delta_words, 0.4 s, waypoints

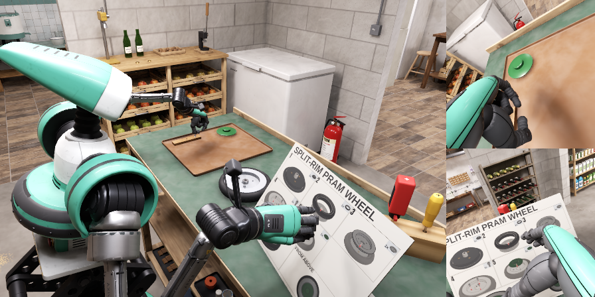R 138 465 554, 23 56 80, 97 -9 -22, 96, tips 15 -12 123, 21 106 124, 4 106 125, -13 107 122, -28 104 102. L -101 634 1299, 1 100 0, -58 1 -81, 8, tips 18 -30 107, 18 -63 108, 7 -44 74, -10 -40 66, -21 -39 60. Base. Camera 1523, 0 48 88, 100 0 0

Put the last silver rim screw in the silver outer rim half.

R right 0 L left 32 down 19 away 62 ccw 13 open 1t500500500i500500500m500500500r500500500l500500500 B500500500
